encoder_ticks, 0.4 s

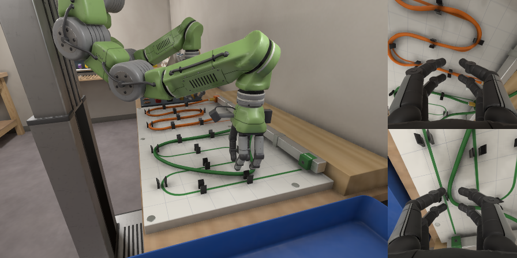R joints 35 -21 62 66 124 142 11, 382 -414 11, -4 1 -100, 20 98 0, 23, tips 19 -20 146, 18 19 146, -18 19 146, -18 -19 146. L joints -30 -31 73 74 110 159 -25, 379 29 74, 0 0 -100, 97 26 0, 24, tips 19 20 147, 18 -20 146, -18 -20 147, -18 20 147. Torso joints 788. Base. Camera 150 -815 299, 24 89 -40, 96 -27 -3
2448,1811,2755,2803,3460,3659,2174,23,19,-20,146,18,19,146,-18,19,146,-18,-19,146,1712,1694,2883,2895,3304,3854,1763,24,19,20,147,18,-20,146,-18,-20,147,-18,20,147,788,0,0,2048

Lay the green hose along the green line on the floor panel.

2447,1831,2710,2790,3508,3583,2102,12,19,-13,146,18,13,146,-18,14,146,-18,-13,147,1712,1694,2883,2896,3304,3854,1763,24,18,21,147,18,-20,147,-18,-20,147,-18,20,147,788,0,0,2048
